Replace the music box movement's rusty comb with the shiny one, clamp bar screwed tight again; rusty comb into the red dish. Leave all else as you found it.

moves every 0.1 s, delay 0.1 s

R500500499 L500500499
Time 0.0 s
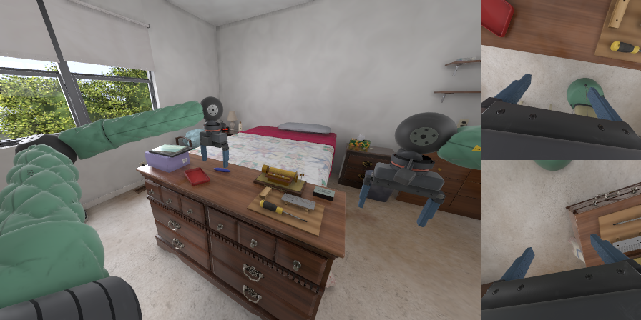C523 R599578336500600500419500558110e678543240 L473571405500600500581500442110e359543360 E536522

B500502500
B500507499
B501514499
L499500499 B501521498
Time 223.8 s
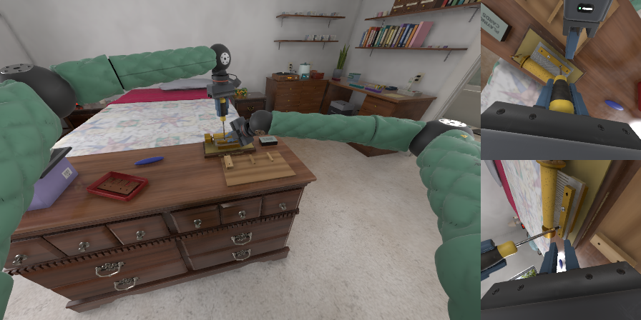C537 R486592415439558554543582462014e639558347 L480568427499600500417500444029e386526344 E494535

L500504499500555500500e502513504
L500504500500552500500e503511504
L500504499500533500500
hold
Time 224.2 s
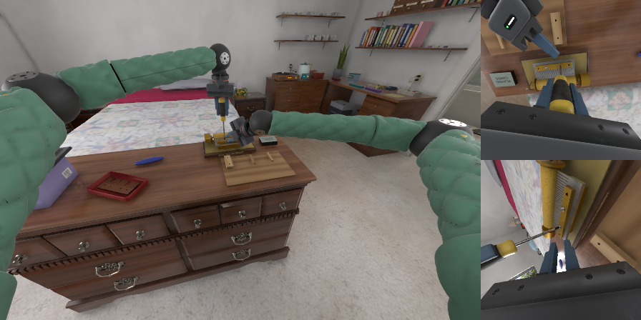C537 R486592415439558554543582462014e639558347 L480568427500600500402500520029e386530345 E494535

hold
hold
L500500498500498500500
L500497498500496500500
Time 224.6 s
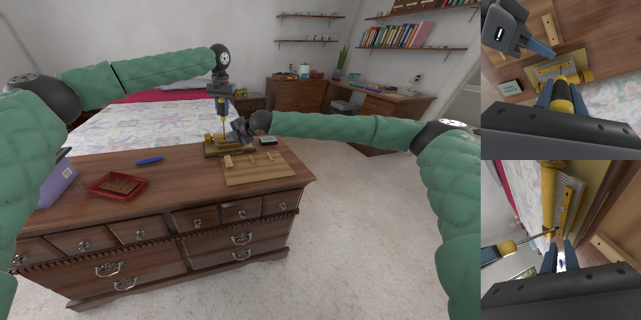C537 R486592415439558554543582462014e639558347 L480568427500600500405500530029e386530345 E494535

L499496499500497500500
L500497499500495500500
L498499498500477499500
L498499498500458499500e500495499
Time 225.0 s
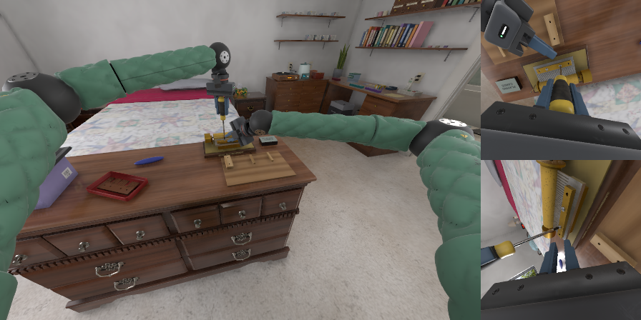C537 R486592415439558554543582462014e639558347 L480567427500600500403500524029e386530345 E494535

L499499498500449500500
L500499498500448500500e504492500
L500501498500447500500
L500500498500447500500e503493499
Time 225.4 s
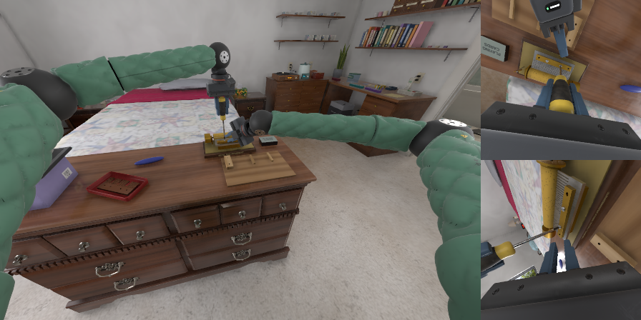C537 R486592415439558554543582462014e639558347 L480567426500600500411500455029e385527344 E494535

L500499498500447500500
L500498498500446500500e503491499
L500501499499446500500
L501500499500447500500e504492499
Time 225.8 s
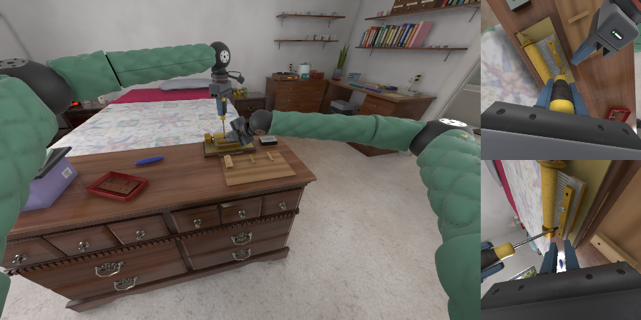C537 R486592415439558554543582462014e639558347 L480567426500600500471500404029e386523343 E494535

L500500499500447500500e504490498
L499498498500447499500
L500500499500446500500e504491498
L501500499500447500500
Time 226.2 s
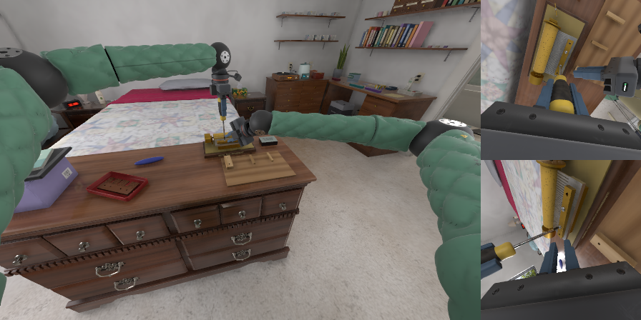C537 R486592415439558554543582462014e639558347 L481567426500600500548500412029e386519342 E494535

L501499499500448500500e506490499
L500500500500446500500
L500499500500445500500e507488498
L499500500500447500500
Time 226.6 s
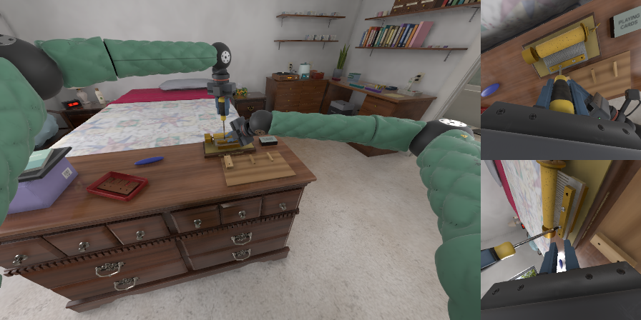C537 R486592415439558554543582462014e639558347 L481567426500600500596500474029e388513341 E494535

L499499500500446500500e506488497
L499500500500448500500
L500499499501448500500e507487497
L500499499501447500500
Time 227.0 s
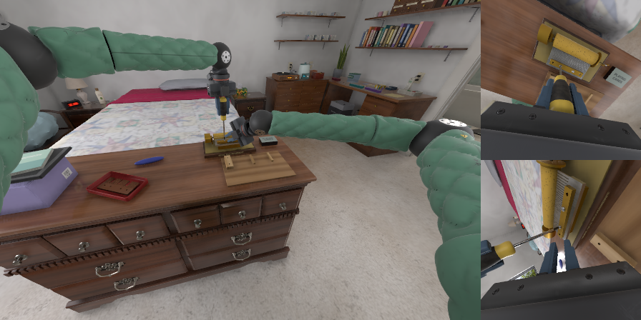C537 R486592415439558554543582462014e639558347 L481568427500600500586500551029e390507339 E494535

L500499499500445500500e508486496
L498501500500450499500
L497504500500468499500
L499507500500489500500
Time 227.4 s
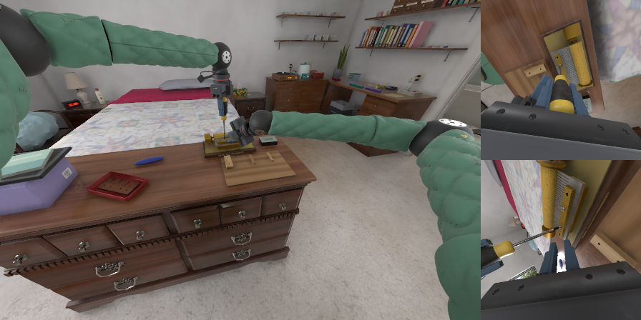C537 R486592415439558554543582462014e639558347 L481568427500600500525500597029e393501337 E494535

L500506499
L499505498501504500500e503502503
L500505499500523500500e499508503
L500505499500543500500e497517507
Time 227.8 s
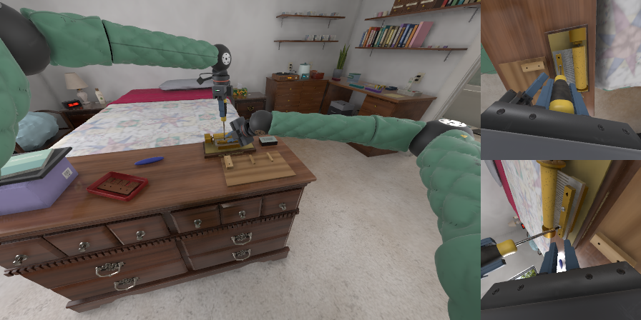C537 R486592416439558554543582462014e639558347 L481569427500600500517500598029e393501337 E494535

L500505498500553500500e494521508
L499505498500554499500e493521507
L498505498500554499500e494520507
L500505498500555500500e495520506
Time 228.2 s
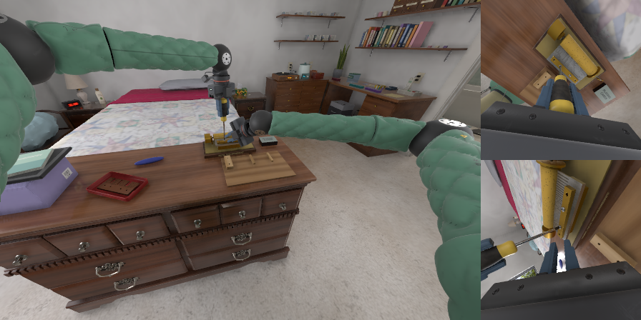C537 R486592416439558554543582462014e639558347 L481569427500600500577500564029e391506339 E494535

L499505497501555500500e496519507
L499505499500556500500e496519506
L499505498500556500500e497518506
L499505499500556500500e498518506
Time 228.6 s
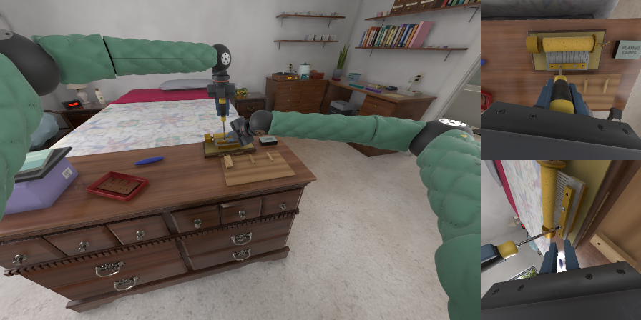C537 R486592416439558554543582462014e639558347 L481569426500600500599500488029e388512341 E494535

L499505499500556500500e497519505
L498505499500555499500e496518505
L498505498501554499500e497516505
L499505498501555500500e497516504
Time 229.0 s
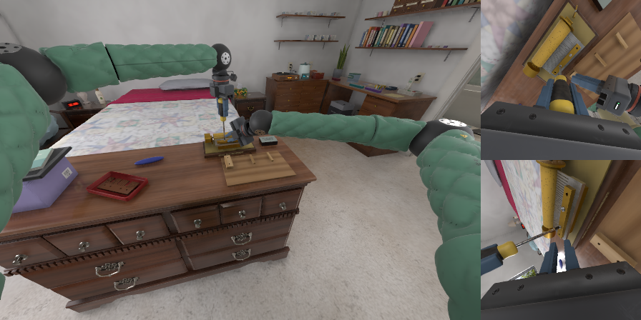C537 R486592416439558554543582462014e639558347 L481569426500600500559500419029e387518342 E494535

L499505500500555500500e500516505
L499504500500556500500e500516505
L499504500500555500500e499515504
L499504499501557500500e500515505
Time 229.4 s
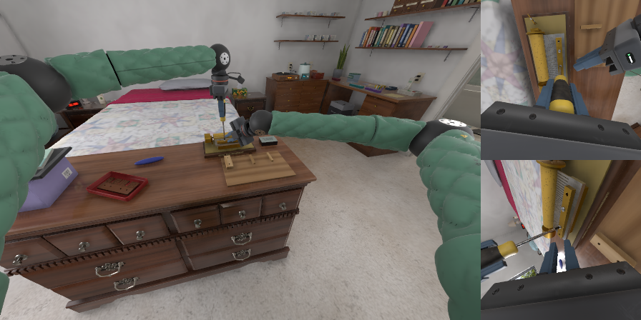C537 R486592415439558554543582462014e639558347 L480568426500600500484500401029e386522343 E494535

L500504500500555500500e501513504
L500504500500555500500e502512504
L500504500500555500500e500513503
L499504500500555499500e500515504
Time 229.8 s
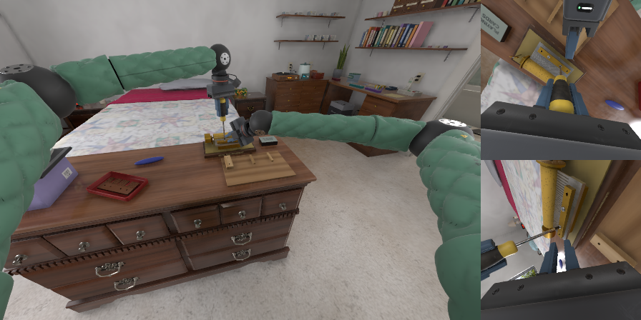C537 R486592415439558554543582462014e639558347 L480569427499600500416500445029e386526344 E494535

L499504500500556499500e501513504
L500504500500552500500e501512503
L500504498501533500500e501509503
hold
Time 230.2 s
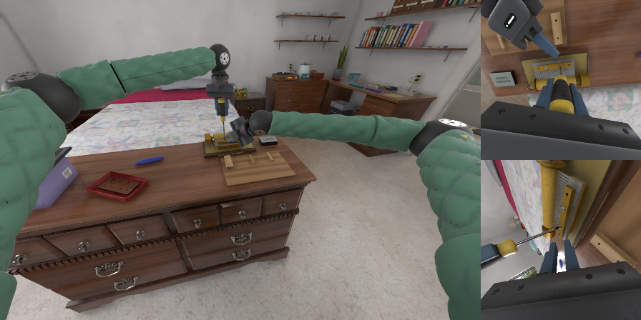C537 R486592415439558554543582462014e639558347 L480569427500600500402500520029e386530345 E494535

L500504499500503500500
hold
hold
L498500499500498499500
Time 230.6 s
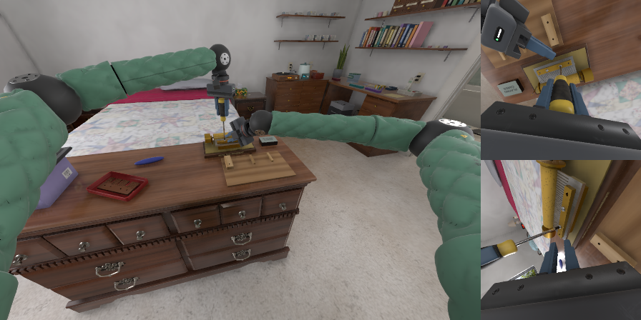C537 R486592415439558554543582462014e639558347 L480569427500600500405500530029e386530345 E494535

L498497499500495499500
L499496498
L501497499500495501500
L501498499500478501500e505496501
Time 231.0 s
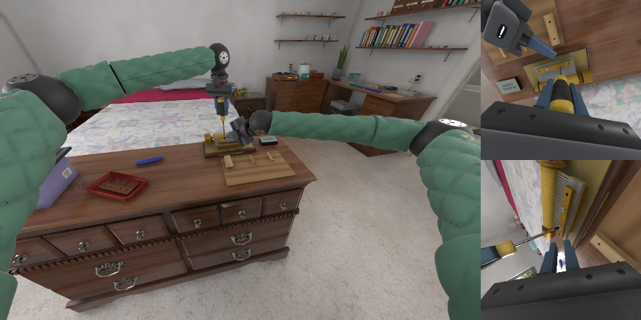C537 R486592415439558554543582462014e639558347 L480568427501600500403501526029e385530345 E494535

L499500498500458500500
L499499498500449500500e500494498
L499500498500446500500
L500499498500446500500e503491499
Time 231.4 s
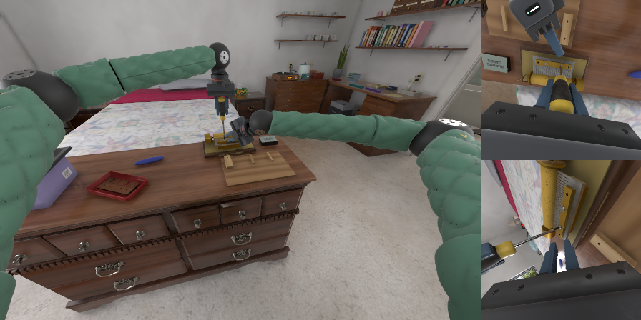C537 R486592415439558554543582462014e639558347 L480568427500600500403500474029e386528345 E494535

L499501498500447500500
L500499498500447500500e502492498
L500499498500446500500
L500499498500447500500e503492499
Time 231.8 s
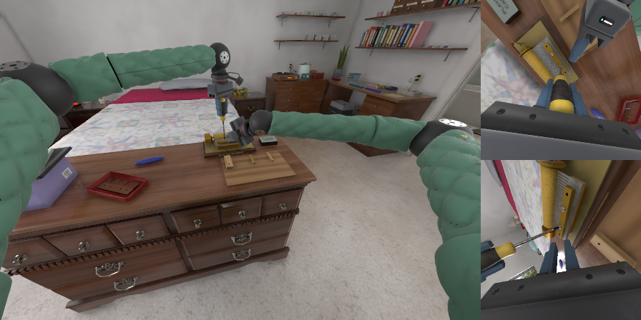C537 R486592415439558554543582462014e639558347 L480568426500600500452500412029e386524343 E494535

L500500498500447500500
L501500498500446500500e504492499
L501500499500447500500e506490499
L500499499500446500500
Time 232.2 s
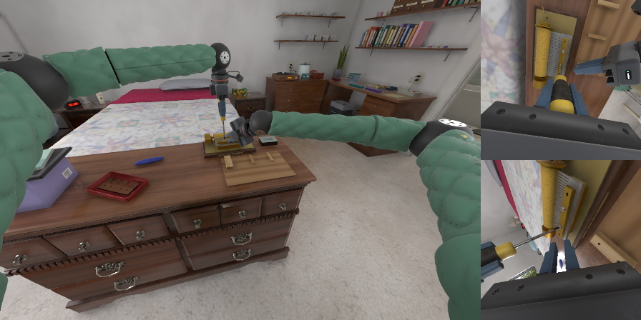C537 R486592415439558554543582462014e639558347 L481568426500600500529500404029e386520342 E494535

L500499499500446500500e504490498
L500501499500446500500
L501499500500446500500e506489498
L499499500500446499500
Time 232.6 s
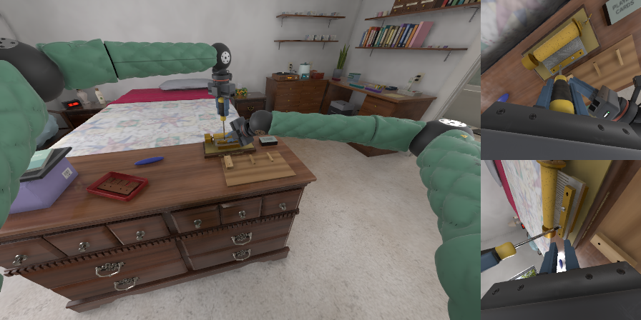C537 R486592415439558554543582462014e639558347 L481568426500600500589500454029e388515341 E494535

L499499500500447500500e506489497
L500500500500447500500
L500499500500447500500e507487497
L499500500500447500500
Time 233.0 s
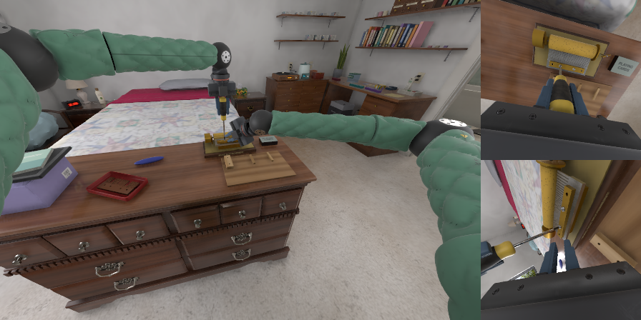C537 R486592415439558554543582462014e639558347 L481567427500600500594500533029e390509340 E494535

L499499499501447500500e507487497
L499500500500446500500
L499499500500450500500e509487497
L499505499500469500500
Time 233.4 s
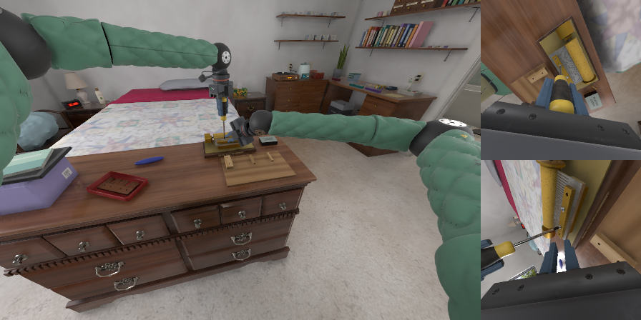C537 R486592415439558554543582462014e639558347 L481567427500600500542500591029e392502338 E494535

L500507498501489500500
L499506498
L499505499500503500500
L499505500499519500500
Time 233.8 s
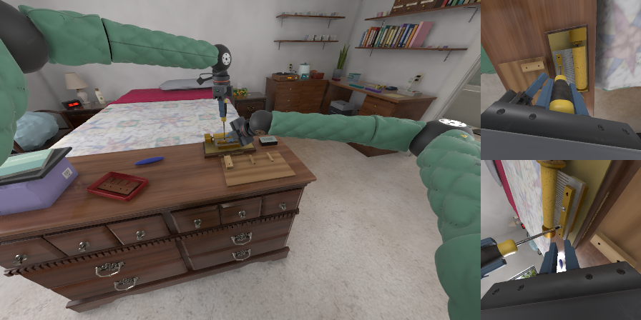C537 R486592415439558554543582462014e639558347 L481569427500600501516499599029e393500337 E494535

L499505499500537500500e497516507
L500505498500546500500e495517506
L500505498500546500500e495518506
L499505498500547500500e495518506
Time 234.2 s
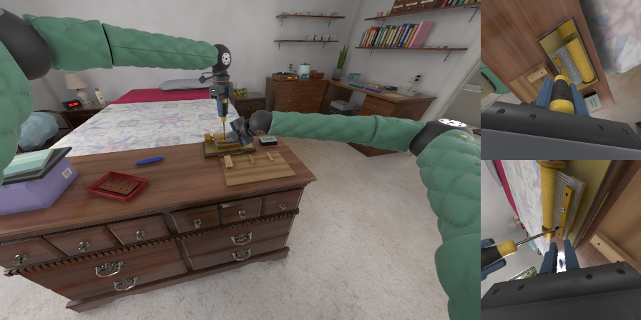C537 R486592416439558554543582462014e639558347 L481569427500600500556500583029e392504338 E494535

L498505499500547499500e495518506
L499505499500547500500e496518506
L499505499500548500500e497517506
L499505498501548500500e497516506
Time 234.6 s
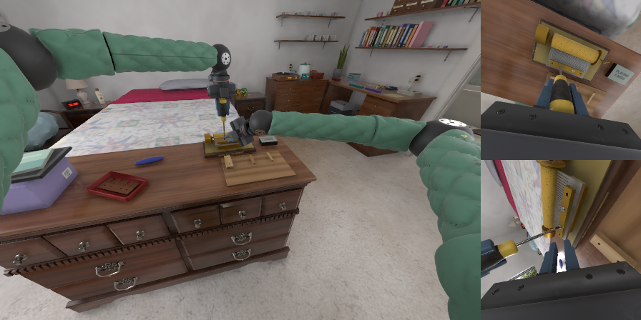C537 R486592416439558554543582462014e639558347 L481569427500600500596500528029e389509340 E494535

L499505498501544500500e496516505
L499505499500527500500e498513504
L498505499500511499500e500507503
Le500505502
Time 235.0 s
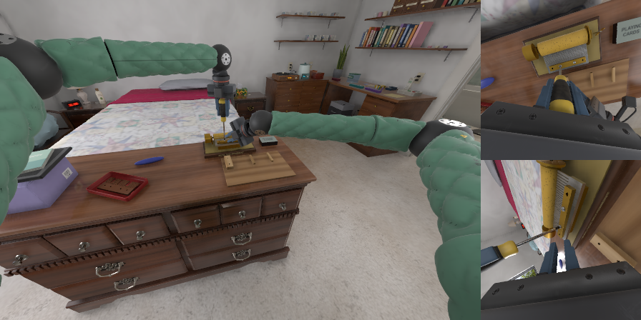C537 R486592416439558554543582462014e639558347 L481569426500600500596500472029e388514341 E494535

hold
L501505500500505501500
L500505499500523501500
L499505498501538500500e498514505
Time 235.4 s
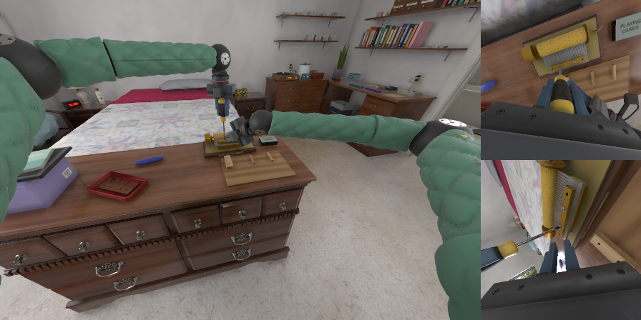C537 R486592416439558554543582462014e639558347 L481569426500600500595500468029e388514341 E494535

L498505499500528499500e497511503
L498505499500511499500
hold
hold
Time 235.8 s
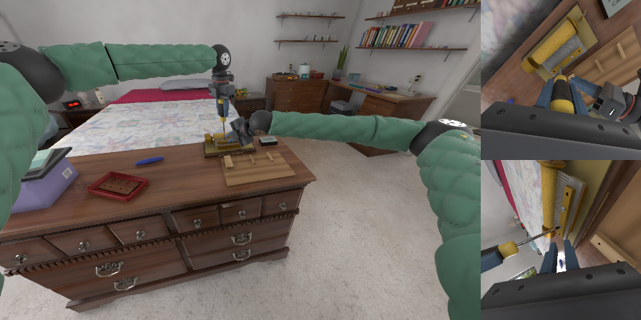C537 R486592416439558554543582462014e639558347 L481569426500600500577500437029e387516342 E494535

L501505499500522501500
L499505500500540500500e501512505
L500505499500531500500e500510503
Le500507502
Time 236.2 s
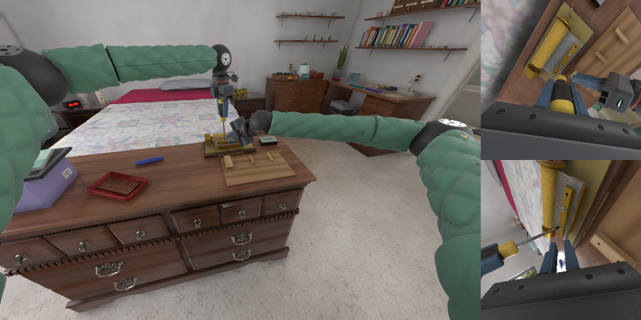C537 R486592416439558554543582462014e639558347 L481569426500600500556500417029e387518342 E494535

hold
L499505499500501499500
L499505499500505499500
L498505500500522499500
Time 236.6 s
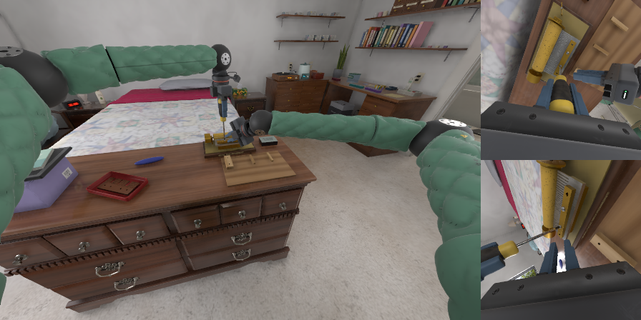C537 R486592416439558554543582462014e639558347 L481569426500600500548500412029e387519342 E494535

L499505500500537500500e500512504
L499505498501529500500e500508503
L500505498501512500500
hold
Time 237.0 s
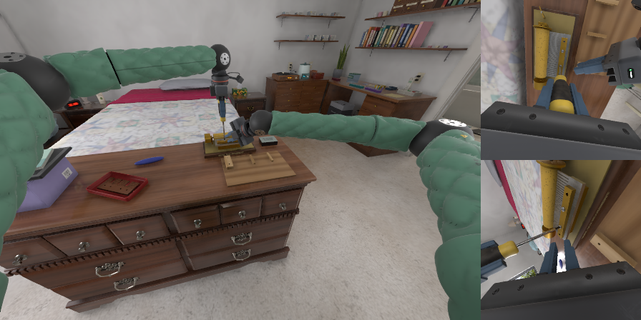C537 R486592416439558554543582462014e639558347 L480569426500600500512500401029e386521343 E494535

hold
L500504500500522500500
L500504500500540500500e500511503
L500504500500531500500
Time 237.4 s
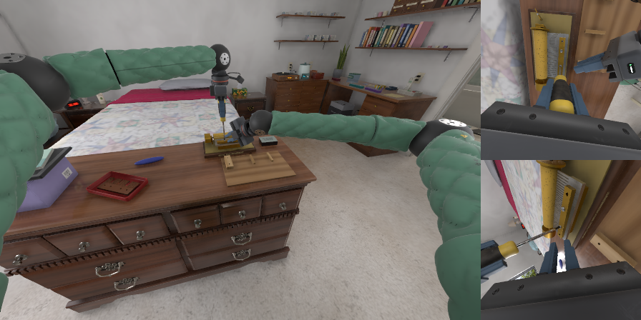C537 R486592416439558554543582462014e639558347 L480569426500600500500500400029e386522343 E494535

L499505498501513499500
hold
hold
L500504499500517500500
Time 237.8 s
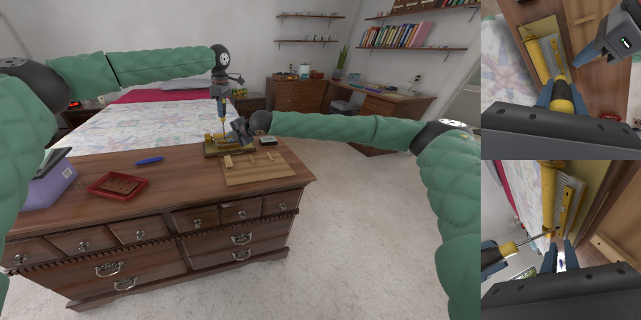C537 R486592416439558554543582462014e639558347 L480569426500600500473501404029e385523343 E494535

L500504500500530500500
L500504499500522500500
hold
hold
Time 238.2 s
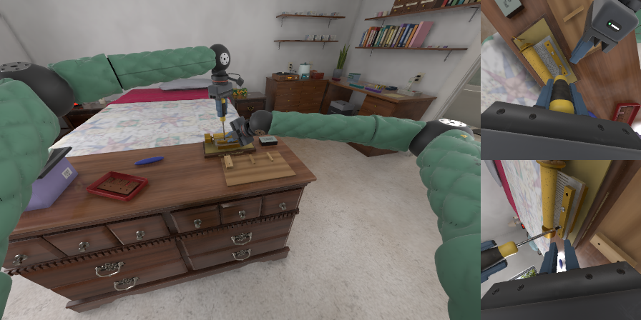C537 R486592415439558554543582462014e639558347 L480569426500600500449500414029e386525344 E494535

hold
L499504499500497499500e501501501
L499504499500493499500
L500504499500494500500
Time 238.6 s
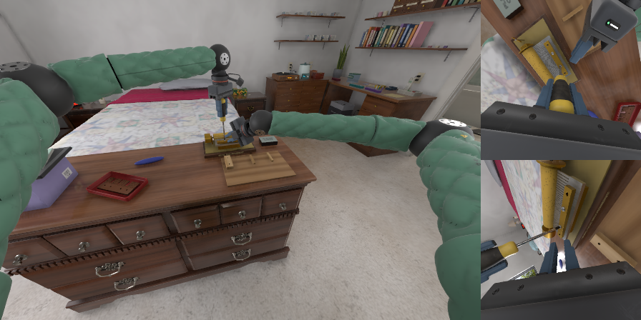C537 R486592415439558554543582462014e639558347 L480569426500600500450500413029e385524344 E494535

hold
hold
hold
L502498499
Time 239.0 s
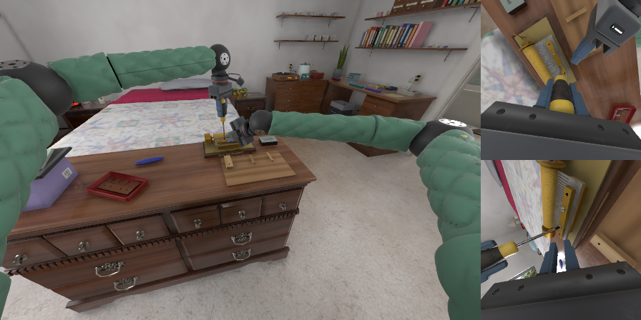C537 R486592416439558554543582462014e639558347 L480569426500600500455500410029e386524344 E494535

L506492500
L516491502
L524495504
L524500505e525500510
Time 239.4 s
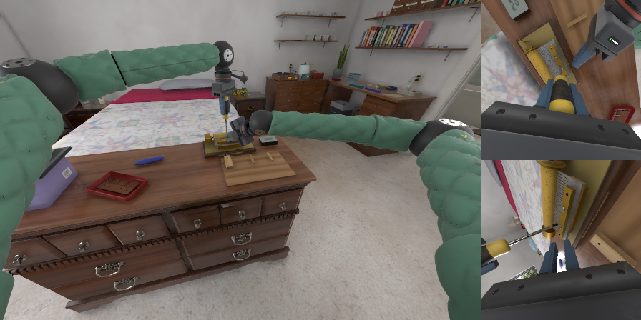C537 R486592415439558554543582462014e639558347 L485566427500600500455500411029e389523345 E494535

L520500504500497500500e521498507
L511499502500479500500e513496503
L504499500500460500500e507495501
L498499499500451499500e502494499
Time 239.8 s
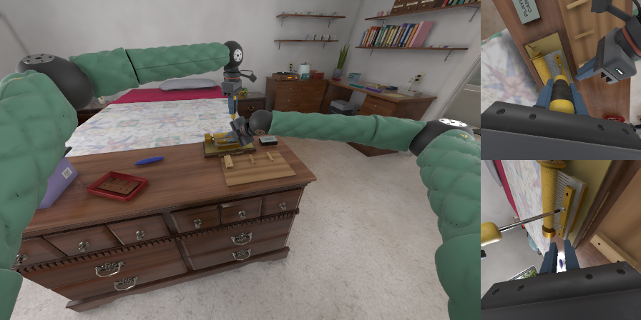C537 R486592415439558554543582462014e639558347 L492566429500600500475500403029e396522347 E494535

L498500499500449499500
L500500498500449500500e504493499
L501500498500452500500
L500499499500471500500
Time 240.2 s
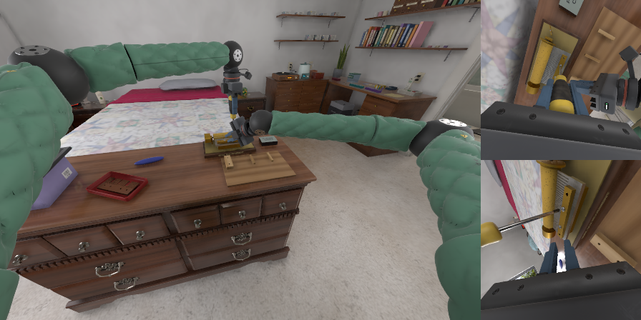C537 R486592415439558554543582462014e639558347 L492567429500600500548500412029e397518346 E494535

L499499499500489500500
hold
hold
L499504499500500500500
